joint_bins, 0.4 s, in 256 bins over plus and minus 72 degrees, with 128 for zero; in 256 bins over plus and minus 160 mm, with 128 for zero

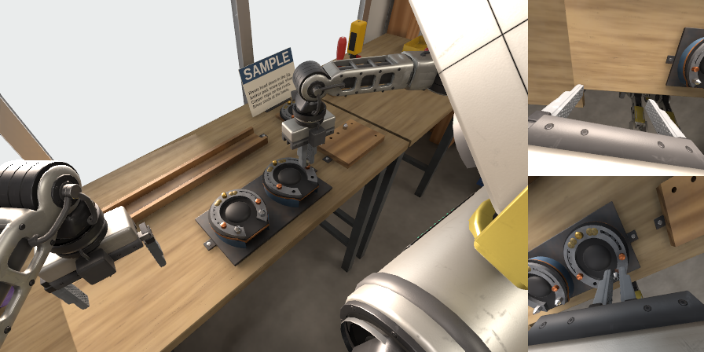R joints 88 31 -87 98 -92 93 -106, 446 -106 102, 0 -1 -100, -12 -99 1, 13. L joints 98 78 -85 117 -83 101 -142, 361 343 167, 0 0 -100, -3 -100 0, 110. Torso joints 404. Base. Camera 62 246 582, 60 -35 -72, -56 -83 -6

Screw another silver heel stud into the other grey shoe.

128 114 128 129 128 128 122 0 128 128 128 128 128 128 128 255 128 128 128 128
